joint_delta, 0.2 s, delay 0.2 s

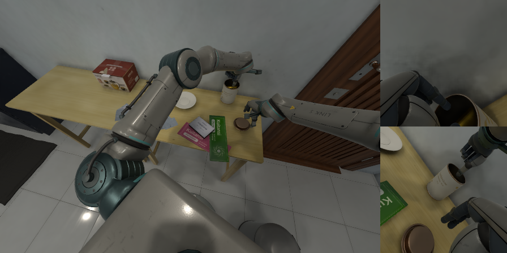R joints 124 11 41 94 82 29 -140, 592 32 848, 7 -9 -99, 80 60 0, 78, tips 15 1 122, 24 94 122, 6 94 123, -8 31 78, -18 32 70. L joints 110 9 28 50 93 50 -124, 771 208 860, 6 3 -100, -88 -46 -6, 5, tips 21 -27 122, 21 -67 123, 5 -29 74, -8 -26 67, -19 -29 66. Torso joints 728. Camera 108 40 1371, 44 31 -84, 58 -82 0

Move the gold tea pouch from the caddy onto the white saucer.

R500500500500500500499500t500500500i500500501m500500500r500499499l500500500 L445490500462488475523499t500500500i500500500m500500500r499500502l502500499
